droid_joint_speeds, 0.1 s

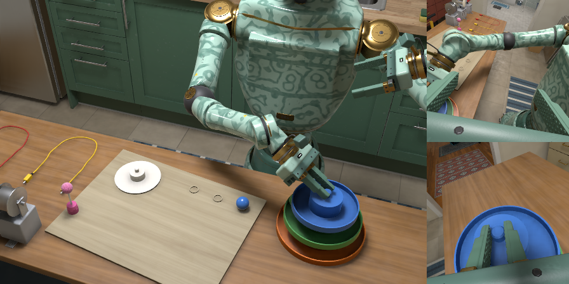R joints 76 2 -60 72 -123 57 -33, 597 172 147, 27 83 -49, 95 -31 0, 19. L joints 64 47 -4 115 -95 114 -56, 398 198 348, 3 -90 -44, -100 -4 1, 110. Torso joints 273. Camera 1498 161 1043, -72 -22 -65, -29 96 -1

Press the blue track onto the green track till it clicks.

[0.11, 0.03, 0.02, 0.08, 0.00, 0.09, 0.08, 1.00, 0.00, -0.01, 0.01, 0.03, 0.00, -0.01, 0.03, 0.00, 0.002]
